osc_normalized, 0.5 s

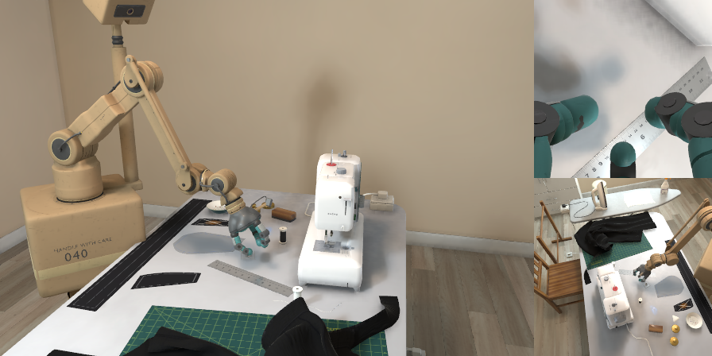R 519 424 77, 42 31 -86, 76 -63 15, 42, tips 0 -32 119, 26 15 119, -27 16 120. Camera 1688 -200 732, -83 47 -32, 49 87 -1

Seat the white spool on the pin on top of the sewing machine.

[0.560, -0.059, 0.133, 0.235, 0.143, -0.505, 0.35, 0.000, 0.000, 0.000, 0.000, 0.000, 0.000, 0.000, 0.000, 0.000]
